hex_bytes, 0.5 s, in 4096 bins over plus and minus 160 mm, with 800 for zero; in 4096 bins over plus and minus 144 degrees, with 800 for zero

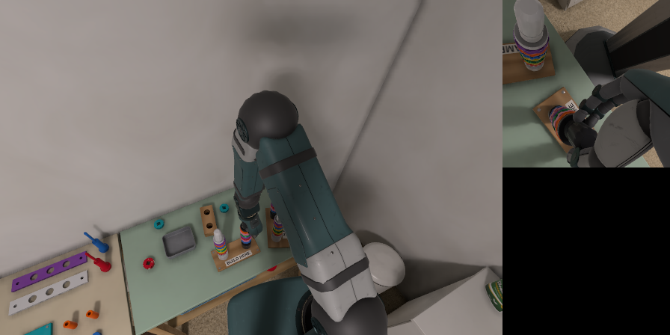R -18 851 417, -36 81 45, 50 58 -64, 30, tips 10 24 123, 25 66 124, 7 73 125. Base. Camera 1083, 0 78 62, 100 0 0

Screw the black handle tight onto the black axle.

8077F87FD8027737427B47BA66085881C91982580C92283F7FE800801
